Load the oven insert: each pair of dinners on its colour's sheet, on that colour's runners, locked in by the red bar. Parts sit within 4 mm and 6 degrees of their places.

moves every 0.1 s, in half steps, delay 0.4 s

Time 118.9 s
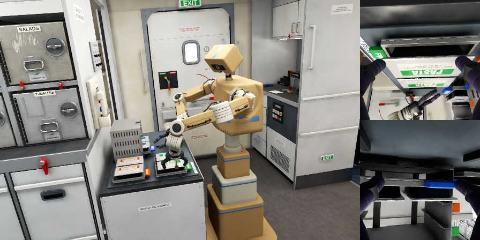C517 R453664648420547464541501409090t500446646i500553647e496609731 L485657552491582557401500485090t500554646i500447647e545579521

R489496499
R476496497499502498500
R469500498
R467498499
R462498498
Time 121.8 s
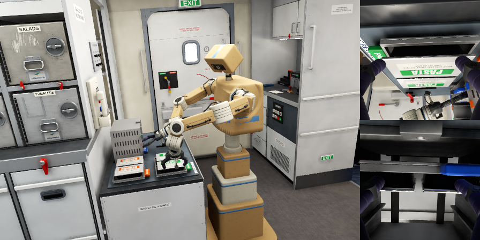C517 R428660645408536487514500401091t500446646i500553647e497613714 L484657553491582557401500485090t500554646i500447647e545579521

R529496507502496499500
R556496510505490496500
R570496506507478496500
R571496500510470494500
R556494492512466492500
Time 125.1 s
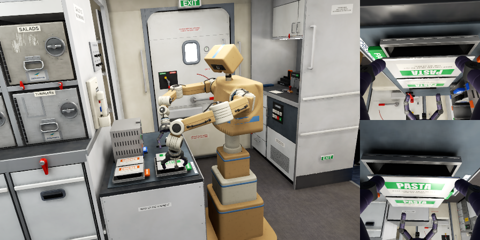C517 R474656620508582443599500514091t500446646i500553647e492587709 L484657553491582557401500485090t500554646i500447647e545579521

R505528485 L501526520
R505510488 L501510517
R505500493 L500500516
R505498493 L500498513
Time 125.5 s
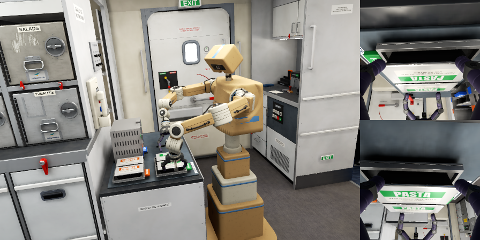C517 R474662618509582443599499516091t500446646i500553647e492591706 L484662555491582557401500485090t500554646i500447647e544582522

Lt500501500i500501500
Lt500497501i500507501
R501498507 L503498500t500493500i500513500
R502498511 L505498496t500492500i500511500
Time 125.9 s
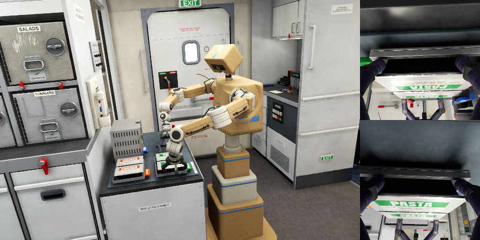C517 R475666615509582444599500516091t500446646i500553647e493593702 L483666558491582557401500485090t500554646i500447647e543584523

R501498517 L505498488t500503500i500494500
R501500520 L505498485t500506500i500489500
R500510518 L505510488i500488499
R500522513 L505520493i500495499
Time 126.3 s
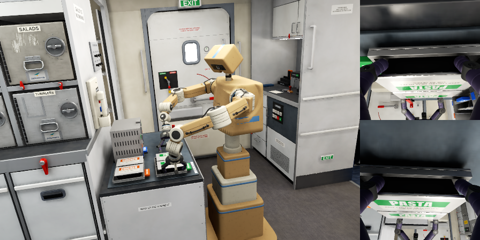C517 R475666614509582444599500516091t500446646i500553647e493593702 L483666559491582557401500485081t500551646i500453647e543585523

R501524504 L503524500i500499500
R503520497 L501520507
R505510490 L500510513i500501500
R507502489 L500500516
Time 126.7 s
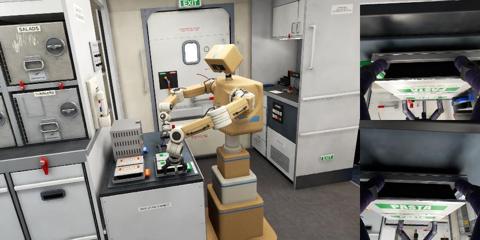C517 R474668618509582444599500515091t500446646i500553647e493594705 L484668556491582557401500485089t500553646i500448647e543585523

R505496490 L501496517
R507496489 L501496520
R505494488 L498494520501500502500
hold
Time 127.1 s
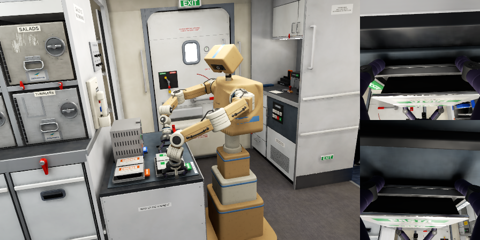C517 R474672617509582444599500516091t500446646i500553647e494596703 L484672556491582557401500485090t500554646i500447647e542588523

Ri500498501 L499494517
R508494488 Li500501501
R509490489 L500490518
R508472494496500501500 L500472524t500499500
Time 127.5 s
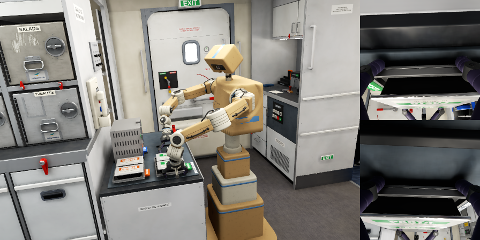C517 R474673617509583445599500516091t500446646i500554646e494596702 L484673557491582556401500484091t500554646i500446646e542588523

R505450503t500501500e492470512 L496450532503500503500
R501430528494500502500 L491432557
R496424554i500498500 L486426583501502504500i500502501e490470506
R489430570496500501500 L481430601e477472517
R484434577i500498501 L476434607e467476526
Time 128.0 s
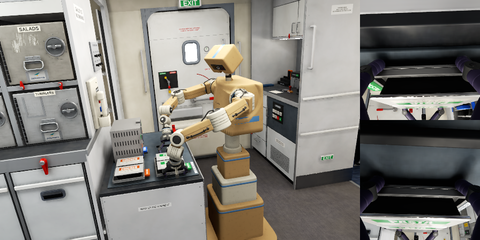C517 R474672617509583445599500516091t500446646i500554646e493596703 L484671557491582556401500484091t500554646i500447646e543587523

R481440579 L473440610
R480444581497500500500 L471442611i500503500
R478446582 L470446613
R476444583i500497501 L470446613t500500501
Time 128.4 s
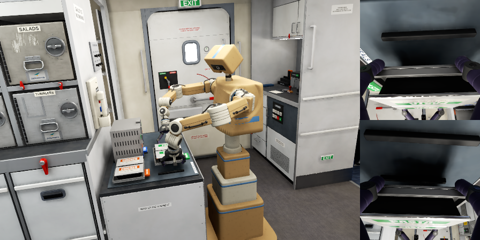C517 R472659629507583444599502516091t500446646i500553646e491587717 L481659569490583555401499484091t500553646i500446647e542581523

R478446585t500501501 L471446614
R479448583 L471446614i500503501
R478448585i500498500 L471446614
R478450579t500502500 L472448608
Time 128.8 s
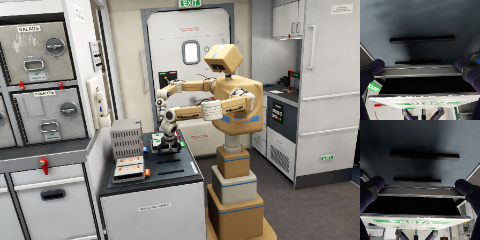C517 R467649648507583444599502515091t500446646i500553647e492580733 L476649588490583555401499484091t500553646i500446646e535577530

R482456562497500503500t500503500 L477456593
R490466540 L485464571
R497478515 L492476546505500503500i500504501
R503486495t500503500i500499501 Lt500500499
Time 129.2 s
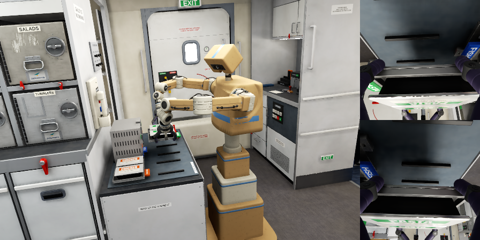C517 R461640668507583444599501515090t500445646i500552647e497575746 L470640608490583555401499484091t500554647i500446646e526573542

hold
hold
hold
R483494480497498500500 L479490510501498502500
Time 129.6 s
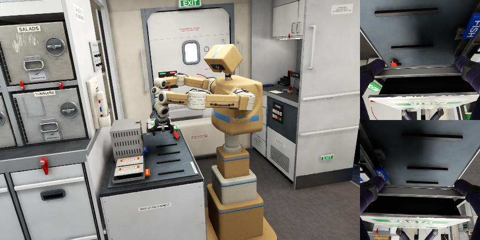C517 R457634681507582444599502514091t500446646i500553646e500571752 L466634621490583555401499485091t500554647i500446647e521570552

R461496476496498498500 L456492504
R447496475496502498500 L442492500503494500500i500505500
R449498478497510500500 L445494500503488500500
R470494486498520501500 L466492497503478503500
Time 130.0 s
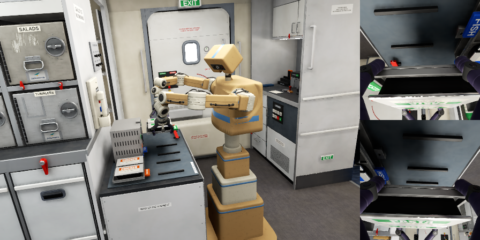C517 R457634681507583444599502514091t500446646i500553647e500571752 L466634621491583556401499485091t500553646i500446647e521570552

R488494495498532501500 L487492498501466504500t500500501
R494494500498538507500t500499500i500497501 L497490497501460507500i500504501
R494490500499538514500 L496486498498460513500
R492488499500538518500t500498500i500500501 L493484501496462517500
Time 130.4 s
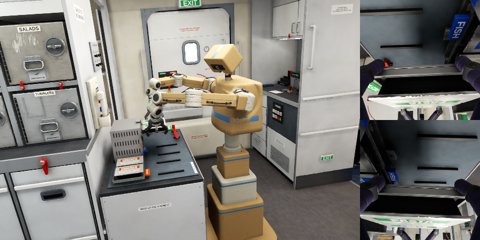C517 R447635679507582443599500513089t500447646i500553647e495570741 L456635619490583555402500483090t500553646i500447646e518570562

R492486499501538520500 L493482501494462518500i500496501e512496477
R487484498501536520500i500507500 L489482499494462518500i500493501
R482484494501536520500i500510500 L482482497493464519500i500491501
R471484493503536519500i500511499 L471482496492464518500i500490500
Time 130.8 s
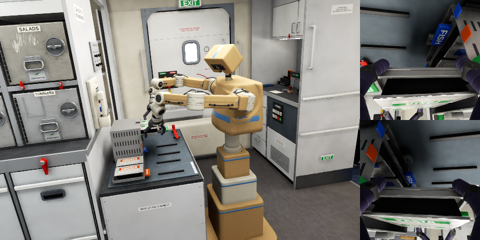C517 R444635681491582444600505492084t500448646i500548647e498573749 L454634615474583549408494462084t500554646i500453646e520571553

R460486490504536517500i500513499e489492478 L459484495492464515500i500488499
R448486489503538513500i500514499e481488459 L447486493495462510500i500487499
R444488487502538509500i500515498e477490449 L444488493498462507500i500486499
R453490488500532506500i500516498 L452490496500468506500i500485498
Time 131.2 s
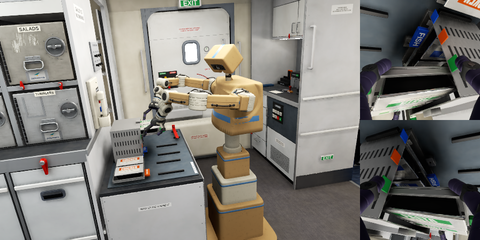C517 R440633683467581451593519469082t500446646i500545647e501575756 L450632613453581535421480442082t500554647i500455648e522570550

R463490487498524504500i500516498 L463488500501474504500i500484498
R484492493498514501500i500516497 L483492501i500483497
R496494498i500516497 L496492498505492503500i500482497
R501496507i500516497 L505494490i500482496
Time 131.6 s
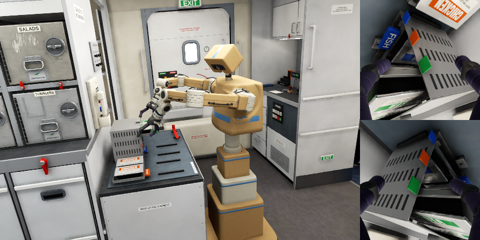C517 R429632684450579465581529449085t500446646i500548648e499573750 L440631609442579517438471427083t500554647i500454648e519569558

R500498516i500514497 L507498486i500484497
R501500517 L507500484
R500500513i500505499 L505500485i500493498
R501498507i500492501 L504498489i500505501
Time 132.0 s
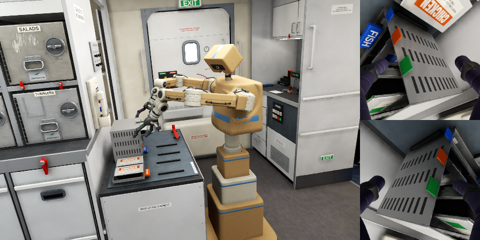C517 R423632684445578470575530441089t500446646i500552647e497573746 L435631607439579511447469421088t500553647i500449647e518569563

Ri500489502 Li500511502
Ri500490502 Li500511502
hold
Li500504501
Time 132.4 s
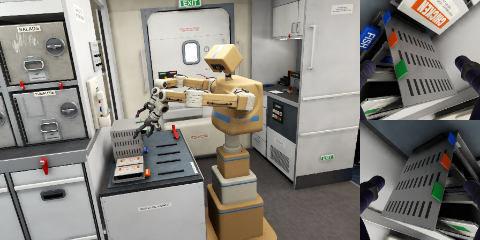C517 R423632687445578470574529440102t500446646i500565645e498574749 L435631604438578511448470420103t500553647i500434644e518570559

L504498499i500502500
R503496497i500499500
R505496496
hold
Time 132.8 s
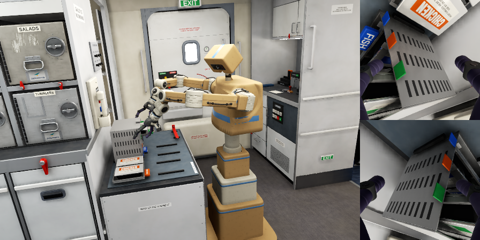C517 R423632688445578470574529440091t500446646i500554647e498574749 L435631603438578511448470420092t500554647i500445646e519570559

hold
hold
R529494504497502500500 L521496482502494499500t500498500i500505501
R555492506494502500500 L538496465505486496500t500488500i500520500
R570494493484504500500 L543496455509476492500t500497500i500507501
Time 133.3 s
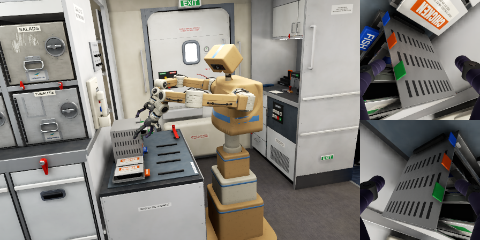C517 R423632687445578470574529440090t500446646i500553647e498574749 L435631603438578511448470420090t500553647i500447646e519570559

R570502477473508499500 L539498453512470490500t500486499i500520498
R565506468465510499500 L532502451512466490500t500504499i500491499
R558506463465510499500 L529510451511464488500
R555506453467512502500e509526516 L527522451511466488500i500486500
R554504440469516503500 L524536448514466488500i500494500
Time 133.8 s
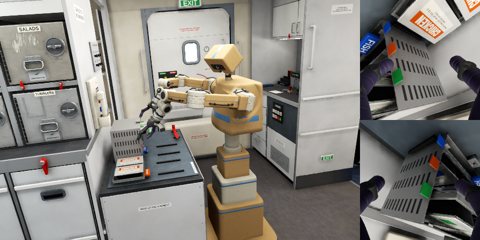C517 R432631687444576467573526437090t500446646i500553647e501575755 L441631597440579508455474414070t500546647i500459647e521569553

R548504424472522508500 L522552442514464488500e504524483
R540504411478526511500 L517564440512464490500
R530506403485528513500 L513574441512466490500
R525504403489530515500 L512578443512466490500
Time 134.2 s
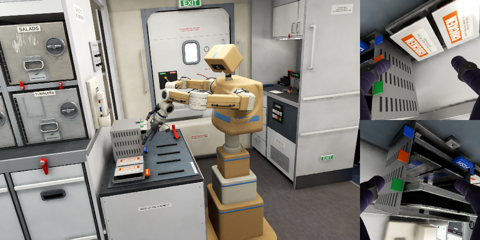C517 R443633679441566455567510426090t500446646i500553647e505581762 L447634587445584501476485404080t500549646i500452646e523570549

R519500418492526515500 L511566451509472492500
R515496440493518511500 L510546465506480495500
R509496471497510505500 L507522484503490497500
hold
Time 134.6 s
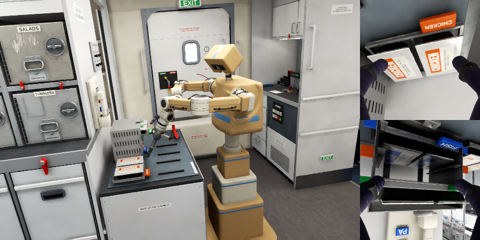C517 R451634663429555456553501415090t500446646i500553647e497586749 L450647575453588496500495400083t500550646i500450647e524577545

hold
hold
hold
hold
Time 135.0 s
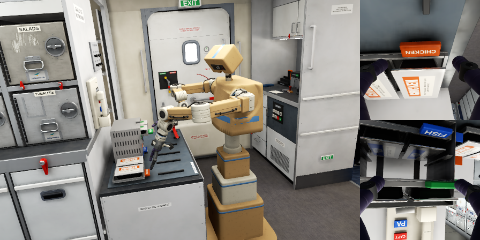C517 R453635649420547464541500409090t500446646i500553647e491588724 L451658567458590494516500401083t500550646i500450647e524583543

hold
R507496502 L503496500
hold
hold
R504496502
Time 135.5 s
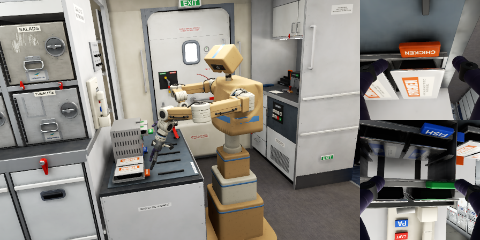C517 R453635649419547464540500409090t500446646i500553647e491588723 L451658567458590493516500401083t500550646i500450647e524583543

hold
R498496501 L498508501
R486496499 L492528499
R473498496 L487542500
R471498496 L484542500500500500500
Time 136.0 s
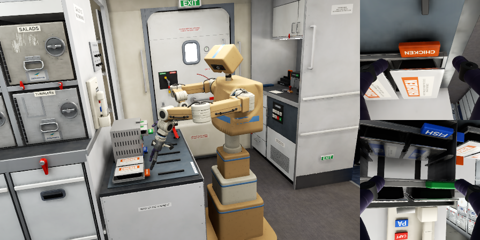C517 R453635649419547464540500409090t500446646i500553647e491588723 L451658567458590493516500401083t500550646i500450647e525583543

R468496496 L484538500
R462494496e500482513 L487530500500500500500
R456494495e499482508 L494518500t500486500i500512500
R457494492e501490502 L500506500
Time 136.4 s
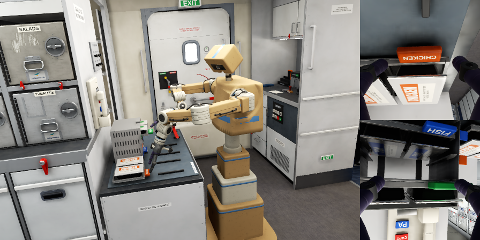C517 R449635649419547465540500408090t500446646i500553647e491588726 L449664567458591493516500401083t500550646i500450647e523586545

R466496495e502496499 L503500500i500512500
R473496496t500499500e499496498 Lt500502500i500501500
R486496499e500496497 Lt500499500i500506500
R496496501 Lt500495499i500510499
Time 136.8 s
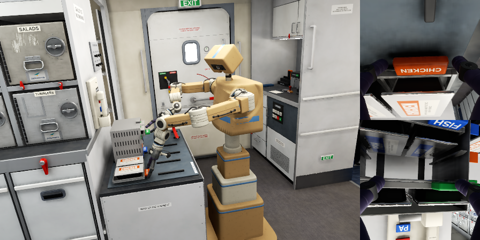C517 R441635648419547465540500408091t500446646i500554647e491586728 L446671567459591494516500401077t500547646i500453647e522590548

R506490500 Lt500493499
R513476502 Lt500488499i500513498
R511470501498506504500 L506494500
R497476497497520508500 L510488502i500514498
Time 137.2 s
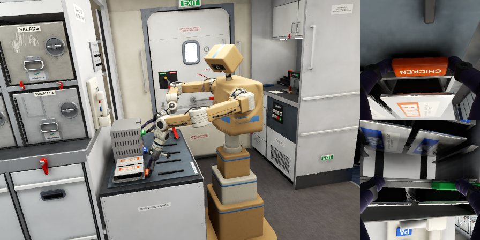C517 R435635647419547465540500408091t500446646i500554647e491585728 L446671567458591493516500401068t500543646i500459647e522591548

R485486492498528513500 L528486505
R479492491496532514500 L556488510
R485496495496528514500 L580494513
R489496496498520510500 L590494516e529496457
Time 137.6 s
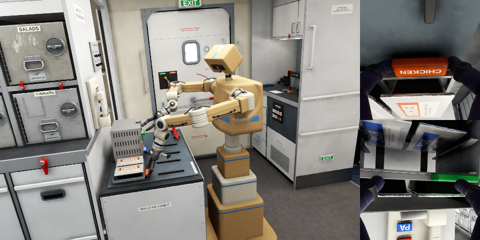C517 R436631647418546465539500408091t500446646i500553647e491584728 L446671567459591493516500401065t500541646i500459647e522591548

R490496498498510504500 L589494518e524492466
R490496501 L591492520
R491496502498502501500 L591494520
L589494518
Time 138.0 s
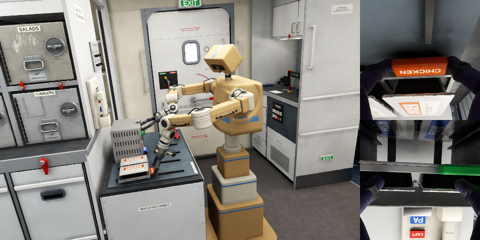C517 R431630646409538482520500402091t500446646i500553647e491589715 L456670568458591493516500401065t500541646i500459647e526590541

Rt500501500 L588498517e511486488
L591498517e503470492
Ri500501500 L587496518e495464504
L587496518e490466513
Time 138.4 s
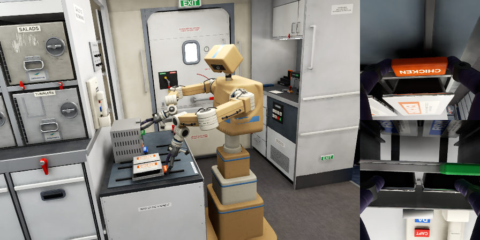C517 R428629645408536486515500401091t500446646i500553647e491590712 L475670571458590493516500401065t500541646i500459647e532589533

L577498516e486472517
L554500511e489480518
L529502507t500495499i500508499e491488511
L514500504t500499500i500501500
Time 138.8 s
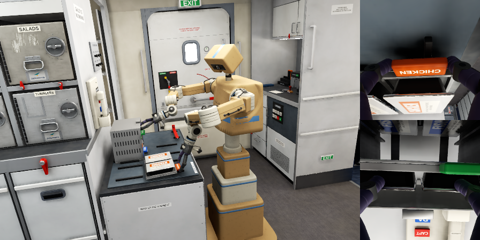C517 R428629645408536486515500401090t500446646i500553647e491589712 L492670574458590493516500401065t500540646i500459647e533585532

Lt500502500i500498500
L503496503t500504500i500496500
Lt500511500i500490500
Lt500511500i500489500
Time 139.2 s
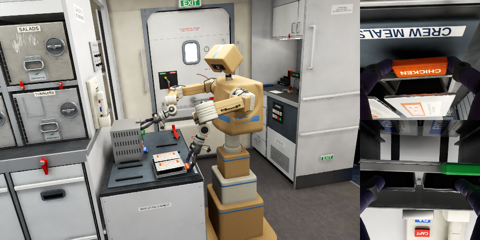C517 R428629645408536486515500401091t500446646i500554647e491589712 L504671576458591493517500401065t500541646i500459647e530581535

Li500493500
hold
hold
hold
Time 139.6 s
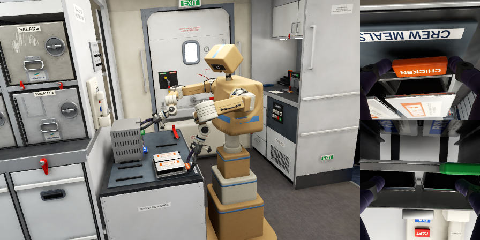C517 R428629645408536486515500401091t500446646i500554647e491589712 L504671576458591493516500401076t500547646i500454647e530580535

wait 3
R503498503
hold
R503498503
R503498503
hold
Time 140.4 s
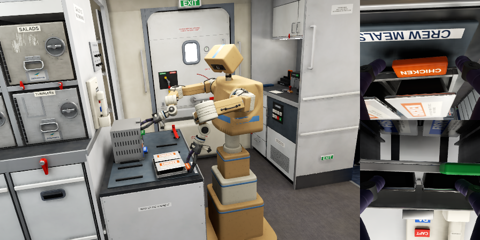C517 R428629645408536486515500401091t500446646i500554647e491589712 L504671576459591493516500401090t500554646i500447647e530580535

hold
R529496507502496499500e500504506 L510474502501510502500
R556498510504490499500t500501500i500498500 L514454501503522503500
R570502508507480496500t500501500i500499500 L510450494503530503500
R568508502510472494500t500499500 L501460486501534504500
